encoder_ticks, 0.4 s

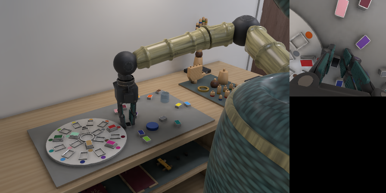R joints 107 23 76 107 103 79 93, 656 68 35, 0 0 -100, -21 -98 0, 25. Torso joints 472. Camera -166 452 578, 78 -44 -44, -49 -87 0
3262,2311,2911,3265,3216,2941,3107,25,472

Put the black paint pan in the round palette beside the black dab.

3262,2310,2911,3265,3217,2940,3112,16,472
